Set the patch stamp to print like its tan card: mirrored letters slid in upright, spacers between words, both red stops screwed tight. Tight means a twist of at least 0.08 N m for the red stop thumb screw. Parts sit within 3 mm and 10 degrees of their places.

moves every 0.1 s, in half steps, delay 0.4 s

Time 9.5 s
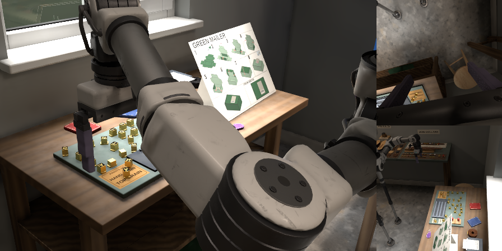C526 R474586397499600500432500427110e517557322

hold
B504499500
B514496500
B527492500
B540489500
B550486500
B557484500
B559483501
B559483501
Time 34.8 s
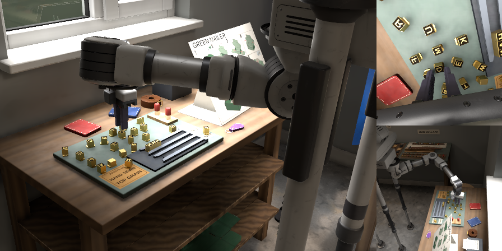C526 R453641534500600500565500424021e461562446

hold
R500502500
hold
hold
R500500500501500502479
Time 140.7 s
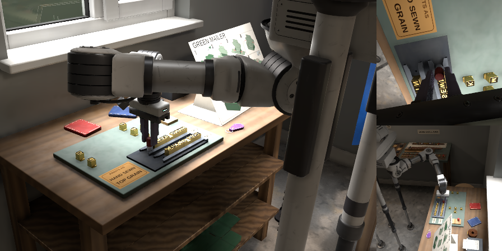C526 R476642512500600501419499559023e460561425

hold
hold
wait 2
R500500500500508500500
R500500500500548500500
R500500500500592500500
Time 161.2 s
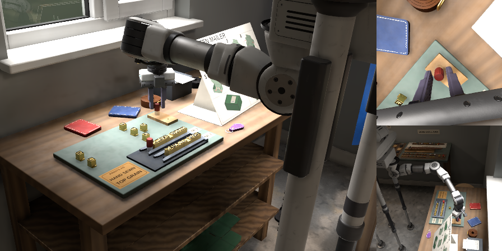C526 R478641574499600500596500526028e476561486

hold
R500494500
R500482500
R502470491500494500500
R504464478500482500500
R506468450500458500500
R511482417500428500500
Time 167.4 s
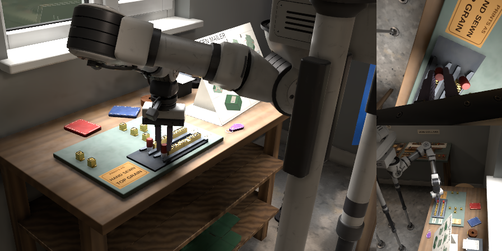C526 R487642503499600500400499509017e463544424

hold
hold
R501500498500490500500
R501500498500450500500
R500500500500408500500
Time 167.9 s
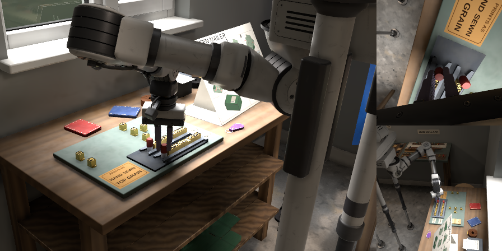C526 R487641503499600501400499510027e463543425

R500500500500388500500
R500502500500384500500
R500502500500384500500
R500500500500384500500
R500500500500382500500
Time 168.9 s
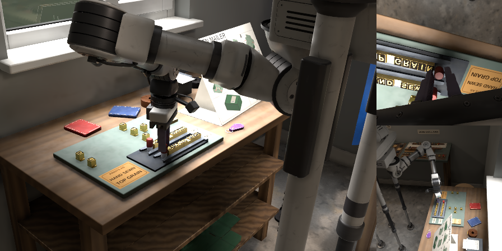C526 R487641503499600500488500401023e464542425

R500500500500382500500
R500500500500382500500
R500500500500384500500
R500500500500384500500
R500500500500382500500
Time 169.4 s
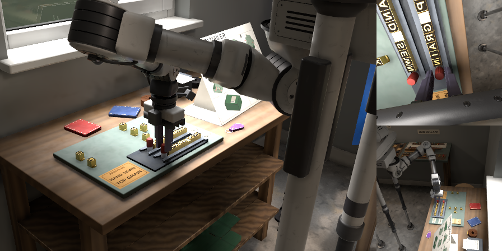C526 R487641503499600501582501442023e464541425

R500500500500382500500
R500502500500384500500
R500502500500384500500
R500500500500384500500
R500500500500384500500
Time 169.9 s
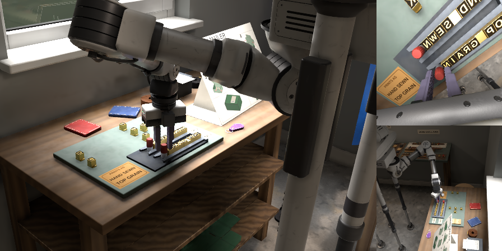C526 R487641503499600500589500546023e464540426

R500500500500382500500e499500498
R500500500500382500500
R502500499500384500500
R502502499500392500500
R500502500500432500500
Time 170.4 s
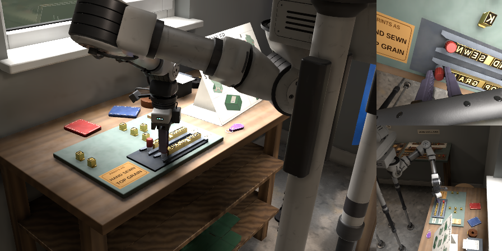C526 R487642503500600500501500600023e464539427

R500500500500474500500
hold
hold
R500500500500502500477
hold
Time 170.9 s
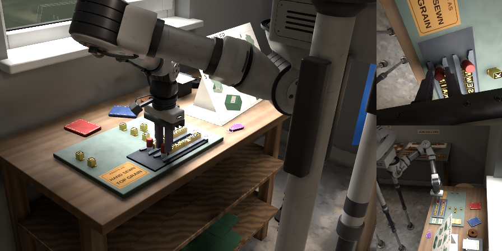C526 R487642503499600501426499567023e464539427

hold
hold
R500500500500508500500
R500500500500548500500
R500500500500590500500
R500500500500612500500
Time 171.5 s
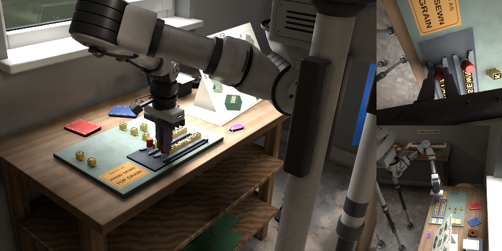C526 R487642503499600501426499567017e464539427

R500500500500616500500
R500500500500616500500
R500500500500618500500
R500500500500618500500
R500500500500616500500
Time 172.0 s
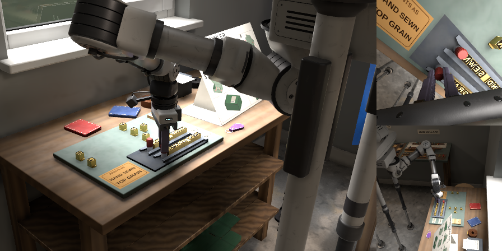C526 R487642503499600500494500600017e464540427

R500500500500616500500
R500500500500618500500
R500500500500618500500
R499500498500616500500
R499500498500616500500
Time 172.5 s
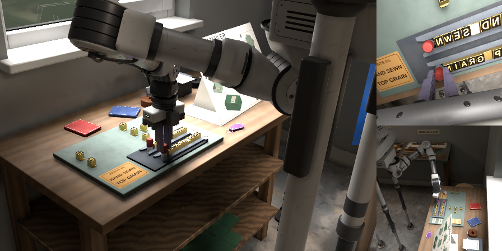C526 R487642503499600500579500561017e464541426

R499500498500616500500
R500500500500616500500
R500500500500618500500
R498500501500618500500
R498500499500616500500
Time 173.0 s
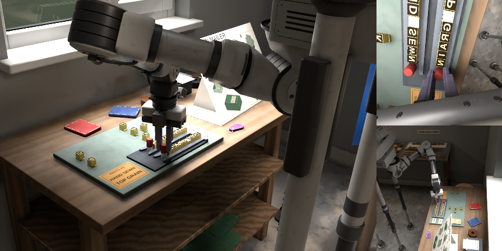C526 R487642503499600501586501449017e464542426

R498500499500616500500
R498500501500618500500
R498500501500618500500
R498500501500616500500
R498500501500616500500
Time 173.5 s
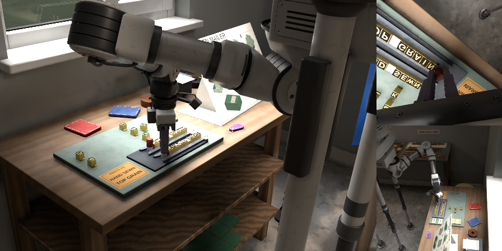C526 R487642503500600501506501400017e463542425

R498500501500616500500
R498500501500616500500
R498500501501610502500
R498500501501570502500
R498500501500526500500
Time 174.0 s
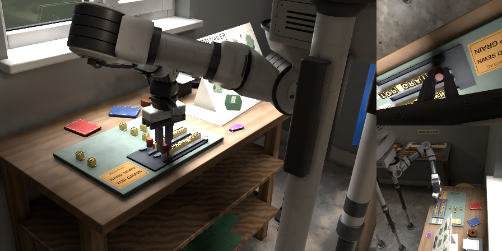C526 R487642503500600500414500448017e463543425

hold
hold
R500500500500498500510
R500500500500498500506
hold
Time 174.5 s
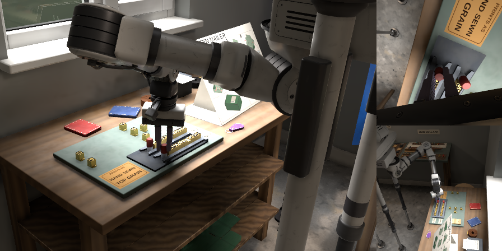C526 R487642503500600500400500510017e463543425

hold
R500500500500492500500
R500500500500452500500
R500500500500408500500
R500500500500388500500
R500500500500384500500
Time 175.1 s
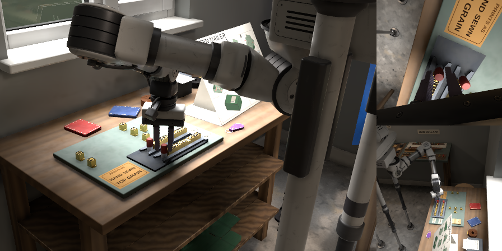C526 R487642503500600500400500508023e463543425

R500500500500384500500
R500500500500384500500
R500500500500382500500
R500500500500382500500
R500500500500384500500
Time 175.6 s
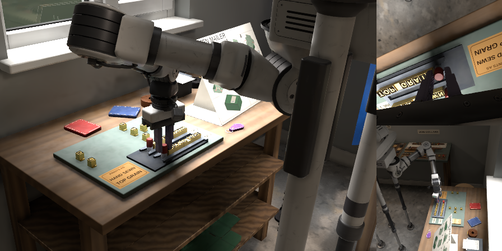C526 R487642503499600501430500429023e463543425

R500500500500384500500
R500500500500382500500
R500500500500382500500
R500500500500384500500
R500500500500384500500
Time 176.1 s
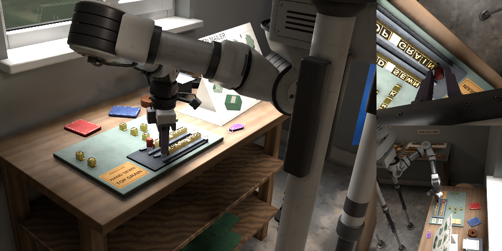C526 R487642503499600500530501405023e463542425

R500500500500382500500
R500500500500382500500
R500500500501384502500
R500500500501384502500
R500500500502384499500
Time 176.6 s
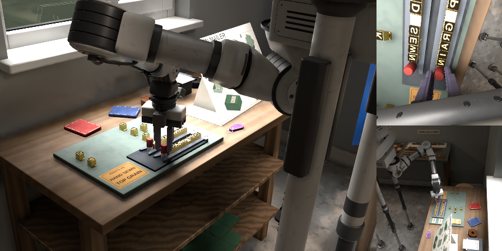C526 R487642503499600500600501494023e464542426

R500500500502382499500
R500500500500382500500
R500500500500384500500
R500500500500384500500
R500500500500382500500
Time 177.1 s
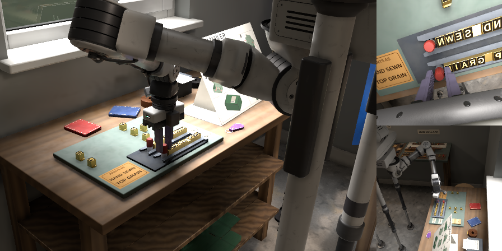C526 R487642503499600501561500579023e464541426

R500500500500382500500
R500500500500392500500
R500500500500432500500
R500500500500474500500
hold
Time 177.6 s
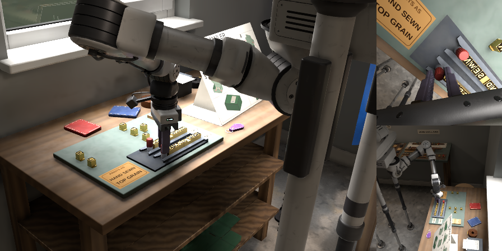C526 R487642503499600501458499591023e464540427

hold
R500500500500502500477
hold
hold
hold
R500500500500508500500
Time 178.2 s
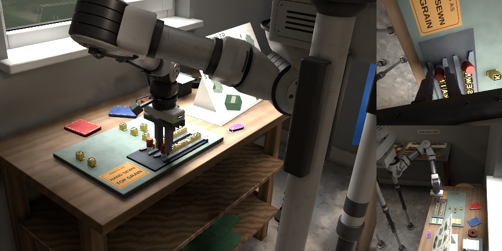C526 R487642503499600500425499567023e464539427

R500500500500548500500
R500500500500592500500
R500500500500612500500
R500500500500616500500
R500500500500616500500
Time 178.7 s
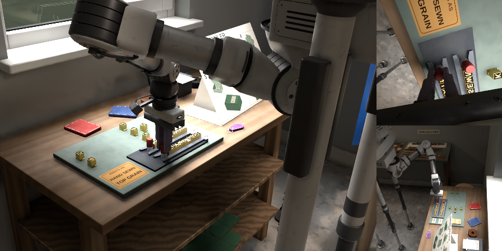C526 R487642503499600501436499577017e464539427

R500500500500616500500
R500500500500616500500
R500500500498618501500
R500500500498618501500
R499500498500616500500
